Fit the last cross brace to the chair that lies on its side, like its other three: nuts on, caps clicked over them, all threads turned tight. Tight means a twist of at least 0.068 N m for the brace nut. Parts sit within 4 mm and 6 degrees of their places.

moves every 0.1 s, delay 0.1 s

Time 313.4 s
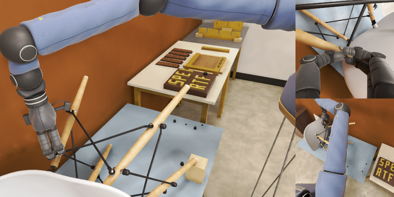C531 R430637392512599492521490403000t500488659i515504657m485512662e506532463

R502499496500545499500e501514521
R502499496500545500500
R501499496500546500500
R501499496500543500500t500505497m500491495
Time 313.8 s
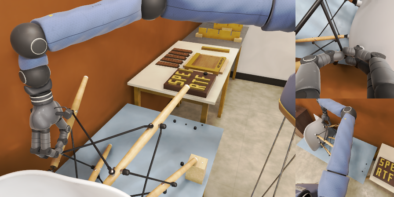C531 R429637390504599486449490414000t500488659i515504657m485512662e507537474

R501499497499529500500t500502499m500496498e501508508
R501499498499513500500t500499500i500501500m500501500
Rt500498500i500502500m500502500
Rt500497499i500504500m500504500
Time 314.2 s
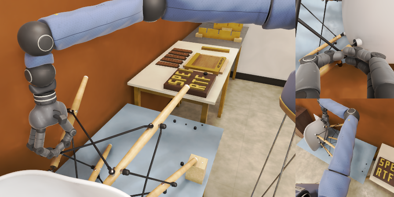C531 R429637390501599485434489426000t500487659i515504657m485513662e507539477

Rt500496500i500505500m500505500
Rt500498500i500507501m500502499
R502498499500498500500i500507502
R502498500500483500500m500499499e498490487
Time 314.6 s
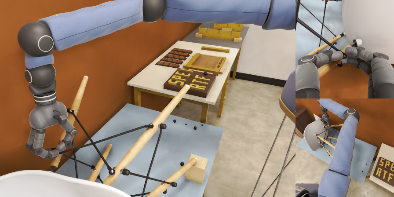C531 R429637390501599485435489425008t500484659i515511658m485516661e507539477

R502498501501465500500
R501497501500455500500
R502501501500453500500i500501501
R501498502500454501500e498486468
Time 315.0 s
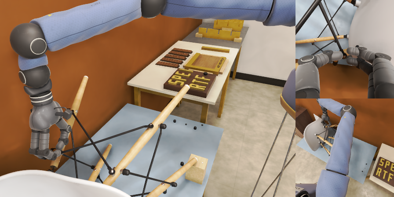C531 R430637391509599488486489402009t500484659i515514659m485516661e506532468

R501498502500454501500
R500498503501454500500
R500496502501453500500
R500498500500451500500
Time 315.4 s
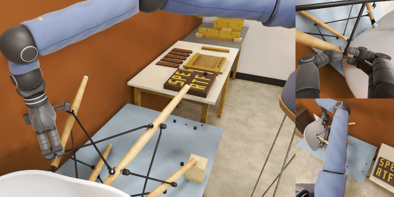C531 R429636392515599496551489415009t500484659i515514660m485516661e506526456

R499499500500451501500e502487464
R499499500500450501500
R499498501501448501500
R499498500501445500500
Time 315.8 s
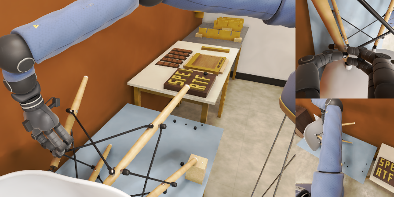C531 R428637393513599506595489471009t500484659i515514660m485516661e507518445

R498499499500443500500
R498499498500441500500
R499499497500441501500e507474489
R500498496499441501500
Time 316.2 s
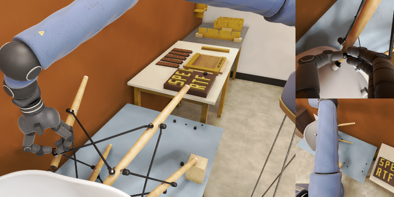C531 R427637393504599514585489552009t500484659i515514660m485516661e509508439

R500497497499441501500
R501498497499441500500
R501498496500441500500
R502499495499442501500
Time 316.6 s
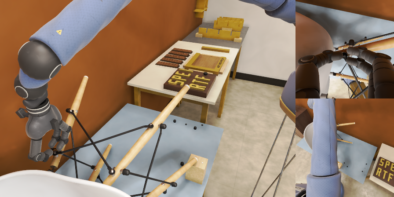C531 R426637392492599512515489598009t500484659i515514660m485516661e513496439

R502498495499445501500e504486510
R503498497499456500500t500505500i500495501m500494500e500496515
R502499499499471500500e497505516
R501499499499487500500t500505500i500495500m500494500
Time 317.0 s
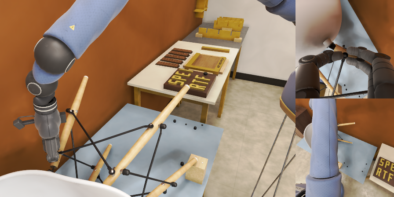C531 R426637390486599504452490587002t500486659i515510661m485511661e514490444

R501499499500498500500t500500499i500499499m500499499
R501498499500515500500t500502497i500498498m500497497
R500498501500538500500t500505496i500497497m500495496
R500499502500554500500t500507496i500496497m500493496
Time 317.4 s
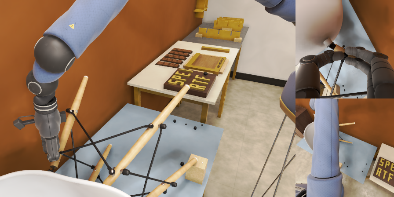C531 R426636390487599507474490596001t500487658i515508659m485512661e513494444

R500499503501559500500
R501499503501560500500i500497500
R502499503501560500500i500498500m500492496e492532487
R503499503501560500500
